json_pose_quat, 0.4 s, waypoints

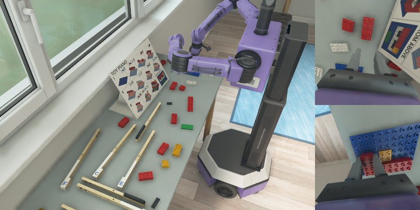R 429 -220 754, 0 0 -100, -1 100 0, 30. L 487 21 811, 0 0 -100, 100 2 0, 38. Base. Camera 12 1337 1763, 31 -68 -66, -91 -41 -1
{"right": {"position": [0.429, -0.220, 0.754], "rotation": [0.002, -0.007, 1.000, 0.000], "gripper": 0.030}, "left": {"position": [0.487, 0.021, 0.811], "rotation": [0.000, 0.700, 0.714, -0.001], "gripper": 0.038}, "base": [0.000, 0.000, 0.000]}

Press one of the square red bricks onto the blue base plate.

{"right": {"position": [0.428, -0.221, 0.755], "gripper": 0.045}, "left": {"rotation": [0.000, 0.700, 0.714, -0.002]}}
